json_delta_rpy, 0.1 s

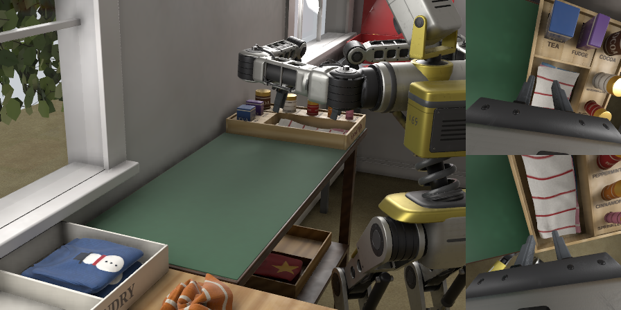R 444 94 107, 20 15 -97, 81 -58 8, 35. L 556 253 107, 21 16 -97, 81 -58 8, 35. Base. Camera -1429 785 678, 92 -18 -34, -18 -98 1

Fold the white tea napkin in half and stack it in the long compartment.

{"right": {"position": {"x": -2.5, "y": -7.5, "z": 11.4}, "rotation": {"roll": 0.4, "pitch": 0.6, "yaw": 0.2}, "grip": 0.48}, "left": {"position": {"x": -2.5, "y": -7.2, "z": 11.4}, "rotation": {"roll": 0.3, "pitch": 0.6, "yaw": 0.2}, "grip": 0.48}}
